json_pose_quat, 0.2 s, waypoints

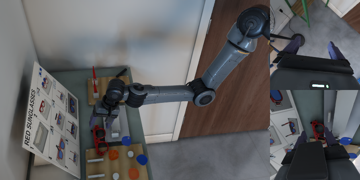R 458 -618 886, 26 -23 -94, -71 61 -35, 63. L 475 47 945, -10 -51 -85, -97 25 -3, 94. Base. Camera 951 -108 1811, -58 -40 -71, -60 80 4
{"right": {"position": [0.458, -0.618, 0.886], "rotation": [0.073, -0.409, 0.895, -0.163], "gripper": 0.063}, "left": {"position": [0.475, 0.047, 0.945], "rotation": [0.205, 0.585, -0.764, 0.179], "gripper": 0.094}, "base": [0.000, 0.000, 0.000]}

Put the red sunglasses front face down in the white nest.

{"right": {"position": [0.468, -0.613, 0.854], "rotation": [0.003, -0.414, 0.910, -0.029]}, "left": {"position": [0.476, 0.047, 0.946]}}
